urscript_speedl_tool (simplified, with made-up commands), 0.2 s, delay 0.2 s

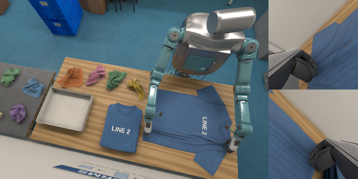R 97 1188 129, 0 100 0, -19 0 -98, 4, tips 17 44 118, 21 60 122, 4 65 123. L 687 1188 9, 0 100 -1, 20 1 98, 4, tips 17 -43 119, 21 -59 123, 4 -63 123. Base. Camera 1982, -1 93 37, 100 1 0

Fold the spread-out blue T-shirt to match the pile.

right: speedl(in_tool([0.000, 0.000, 0.000, 0.00, 0.00, 0.00]), a=5)
right: rq_move(214)
right: set_thumb([-0.003, -0.012, 0.005])
right: set_index([-0.001, 0.008, 0.002])
right: set_middle([0.000, 0.000, 0.000])
left: speedl(in_tool([0.000, 0.000, 0.000, 0.00, 0.00, 0.00]), a=5)
left: rq_move(218)
left: set_thumb([0.001, 0.014, 0.008])
left: set_index([0.000, -0.016, 0.004])
left: set_middle([0.000, 0.000, 0.000])
set_base([0.000, 0.000, 0.00])
